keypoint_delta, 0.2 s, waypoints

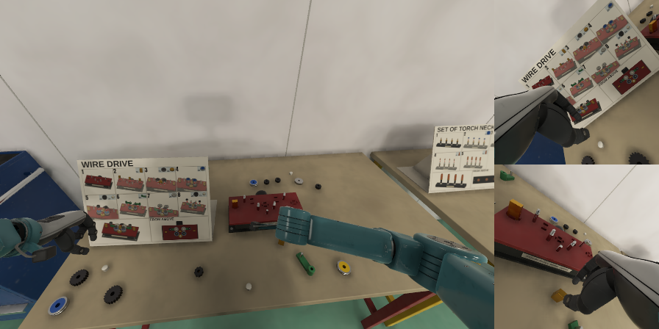R 121 526 321, 0 100 0, 37 0 93, 13, tips 15 27 124, 16 67 125, 6 44 75. L -409 437 235, 1 100 0, 11 0 -99, 9, tips 15 -29 125, 16 -64 126, 6 -43 74. Base. Camera 600, 0 61 79, 100 0 0

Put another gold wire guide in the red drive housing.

R500530500499500496501500504t500500500i500500500m500500500 L501500500500499496499499505t500501500i499501500m500500500 B500500500
